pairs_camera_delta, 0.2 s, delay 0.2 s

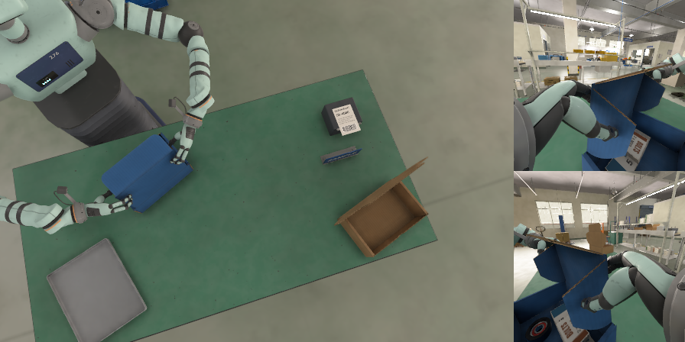R -444 77 1073, 46 -49 74, 89 32 -33, 53, tips 11 7 104, 18 72 105, 3 73 105. L -288 -61 1108, -70 53 47, -31 -83 46, 53, tips 12 -6 105, 18 -72 106, 4 -72 105. Base. Camera 1259, 0 -25 -97

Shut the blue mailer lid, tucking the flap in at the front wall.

R: position x=-18 y=-18 z=+19 rotation rx=-11.1 ry=+10.1 rz=-2.3 grip=-1 thumb thumb_x=+2 thumb_y=+0 thumb_z=+0 index index_x=-1 index_y=+0 index_z=+0 middle middle_x=+0 middle_y=-1 middle_z=+0 | L: position x=-20 y=-16 z=+18 rotation rx=-11.2 ry=+9.9 rz=-2.5 grip=-8 thumb thumb_x=+1 thumb_y=-6 thumb_z=+0 index index_x=+0 index_y=+4 index_z=+0 middle middle_x=+0 middle_y=+2 middle_z=+0 | base forward=+0 left=+0 turn_left=+0.0
